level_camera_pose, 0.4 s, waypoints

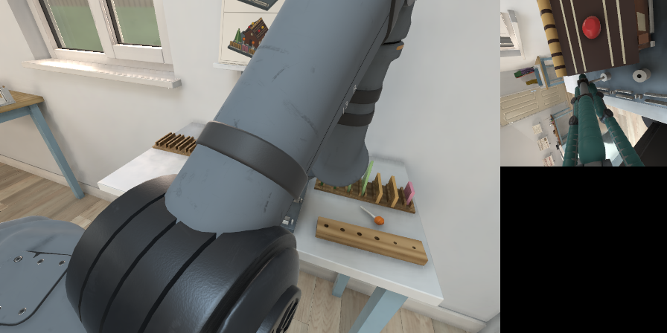R -42 329 472, -59 51 62, 76 61 22, 20. Base. Camera 1248, 1 56 83, 100 -1 0
R490582368441551562576561522020 B500500500

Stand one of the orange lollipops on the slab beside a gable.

R490584368441551562576561522016
